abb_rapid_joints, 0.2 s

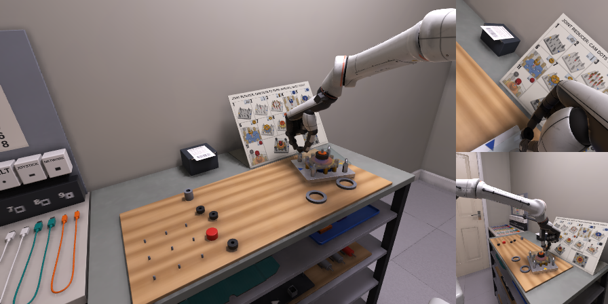R joints 34 19 88 12 53 -62, 645 -289 891, -4 -1 -100, 100 1 -4, 10, tips 21 45 176, 22 88 178, 9 64 89, -14 60 80, -31 59 73. Torso joints 332. Base. Camera 187 414 1257, 71 -56 -42, -65 -76 -8
MoveAbsJ [33.7,19.1,88.3,11.7,53.3,-62.1], vmax, fine, tool0;
g_MoveTo 9.8;
Set_thumb [21.2,44.7,176.3];
Set_index [21.8,87.7,177.6];
Set_middle [9.4,63.9,88.9];
Set_ring [-14.3,60.5,80.2];
Set_little [-31.5,59.4,72.7];
Set_torso [331.8];
Set_base [0.0,0.0,0.0];

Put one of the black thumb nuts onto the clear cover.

MoveAbsJ [33.7,19.1,88.3,11.6,53.3,-62.0], vmax, fine, tool0;
g_MoveTo 15.9;
Set_thumb [18.2,40.7,176.3];
Set_index [25.8,92.7,177.6];
Set_middle [9.4,62.9,92.6];
Set_ring [-14.4,59.9,82.4];
Set_little [-31.4,58.6,75.3];
